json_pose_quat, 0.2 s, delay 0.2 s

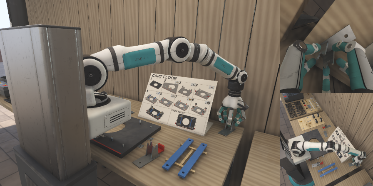R 689 -370 48, 0 0 -100, 21 98 0, 53, tips 0 -35 147, 33 -11 147, 21 28 146, -21 28 146, -33 -11 146. Base. Camera -315 -508 464, 77 58 -28, 60 -80 1
{"arm": {"position": [0.689, -0.370, 0.048], "rotation": [0.002, -0.104, -0.995, -0.001], "gripper": 0.053, "thumb": [0.000, -0.035, 0.147], "index": [0.033, -0.011, 0.147], "middle": [0.021, 0.028, 0.146], "ring": [-0.021, 0.028, 0.146], "little": [-0.033, -0.011, 0.146]}, "base": [0.000, 0.000, 0.000]}

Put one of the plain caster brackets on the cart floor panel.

{"arm": {"position": [0.689, -0.371, 0.034], "rotation": [0.000, -0.105, -0.994, 0.000], "thumb": [0.000, -0.034, 0.146], "little": [-0.034, -0.011, 0.146]}}
